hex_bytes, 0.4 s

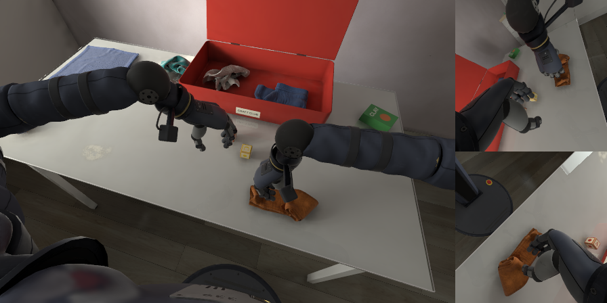R 140 542 236, 53 84 -10, -83 54 16, 30, tips 15 24 125, 21 69 126, 4 70 125, -13 70 122, -28 72 109. L -34 439 327, 0 100 0, -97 0 -24, 44, tips 15 -17 124, 21 -77 125, 4 -76 125, -13 -77 121, -28 -79 109. Base. Head 15 55. Camera 600, 0 82 57, 100 0 0

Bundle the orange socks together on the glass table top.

80176C73A6768238507B47FF79480080086C80080086C80080086C80080186C8008008008008008008008A7800800800800800800800800800800800800800800800800800800800800
